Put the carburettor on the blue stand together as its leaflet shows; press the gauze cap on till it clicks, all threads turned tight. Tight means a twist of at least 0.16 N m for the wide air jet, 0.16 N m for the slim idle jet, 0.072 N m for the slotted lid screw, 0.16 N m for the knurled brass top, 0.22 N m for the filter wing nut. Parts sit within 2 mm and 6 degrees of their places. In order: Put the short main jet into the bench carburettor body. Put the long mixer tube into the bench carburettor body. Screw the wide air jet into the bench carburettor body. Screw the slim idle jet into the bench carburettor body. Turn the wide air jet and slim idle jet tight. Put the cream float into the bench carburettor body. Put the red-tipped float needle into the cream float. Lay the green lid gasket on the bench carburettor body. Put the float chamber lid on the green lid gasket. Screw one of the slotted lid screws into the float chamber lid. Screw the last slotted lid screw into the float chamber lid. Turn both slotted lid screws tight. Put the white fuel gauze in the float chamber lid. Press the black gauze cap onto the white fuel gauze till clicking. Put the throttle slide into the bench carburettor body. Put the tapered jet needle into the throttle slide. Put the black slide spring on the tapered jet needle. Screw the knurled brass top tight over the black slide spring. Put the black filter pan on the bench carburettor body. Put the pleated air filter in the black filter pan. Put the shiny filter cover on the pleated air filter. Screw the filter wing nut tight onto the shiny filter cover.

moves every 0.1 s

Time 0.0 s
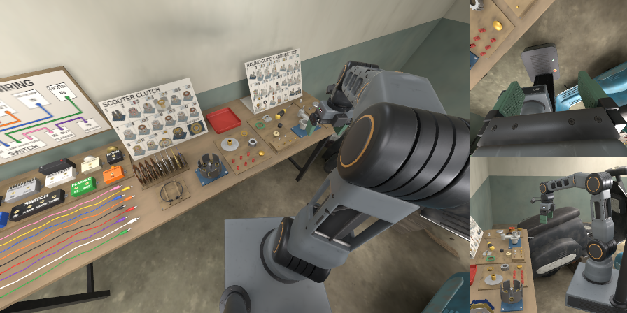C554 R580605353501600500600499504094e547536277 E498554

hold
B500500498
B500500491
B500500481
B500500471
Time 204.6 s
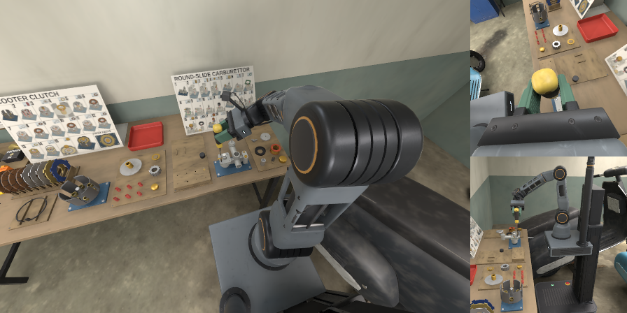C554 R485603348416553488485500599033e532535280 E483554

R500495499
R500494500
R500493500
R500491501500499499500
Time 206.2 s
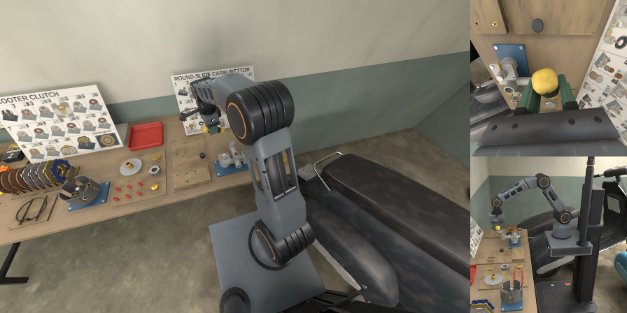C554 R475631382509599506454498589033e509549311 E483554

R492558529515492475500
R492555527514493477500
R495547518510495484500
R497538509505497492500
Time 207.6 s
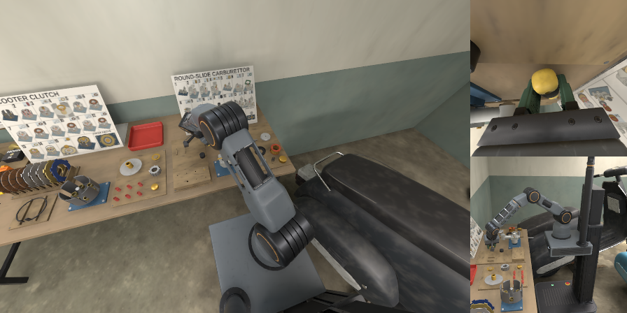C554 R472661394539588528443499582033e493569324 E483554

R500504499
R500504499500500499500
R501503500
R500502500
R500500500
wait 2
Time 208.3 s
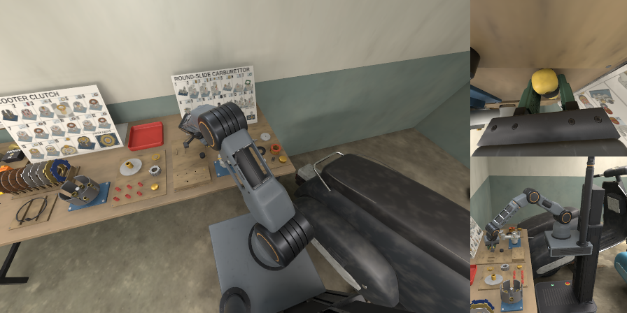C554 R472662393539588528443499582033e493569324 E483554

hold
hold
hold
R500500500500500500514
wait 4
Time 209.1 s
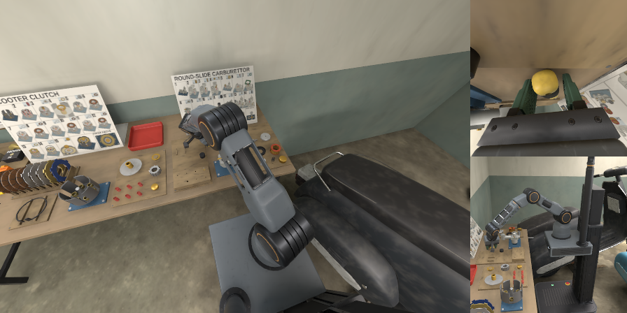C554 R472662393539588528443499582047e493569324 E483554

hold
hold
R500497500
R500491500
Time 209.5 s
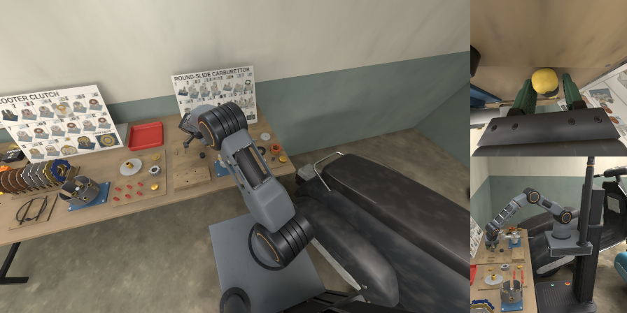C554 R472661393540588528443500582047e493569324 E483554

R500479500
R499469498499502501491
R496473489497513506500
R491485481495524511500
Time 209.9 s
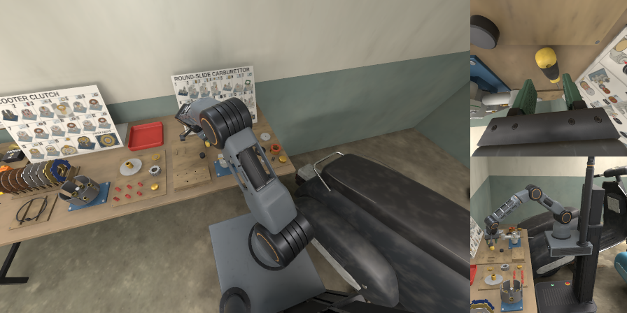C554 R470651390537591521454499589044e495564321 E483554

R488494476495530514500
R486497473495532515500
R486498472497533516500
R486499474498533516500
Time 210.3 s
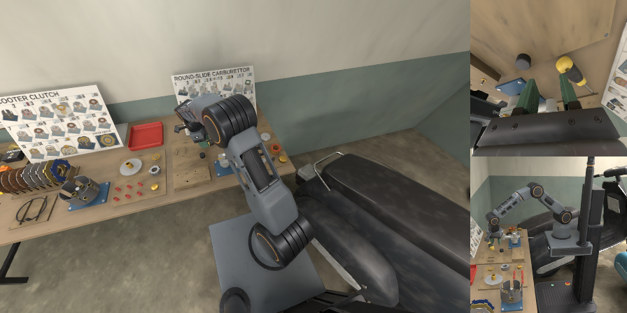C554 R465650379521598502500498600038e497561319 E483554

R486499476501532516500
R487501479502530515500
R491507484502523511500
R494513489501514507500
